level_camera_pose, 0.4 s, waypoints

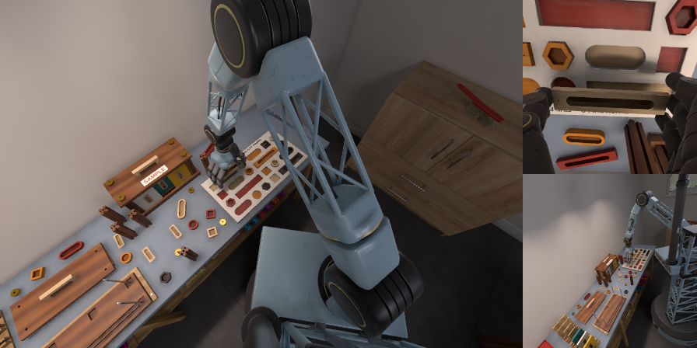R -144 869 503, 0 100 0, -71 0 -71, 147, tips 0 -86 177, 30 79 180, 0 85 177, -30 79 179. Base. Camera 1723, 0 87 49, 100 0 0
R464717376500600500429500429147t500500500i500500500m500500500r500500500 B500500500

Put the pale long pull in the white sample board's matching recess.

R457723371500600500430500429132t500505501m500492502r500501500
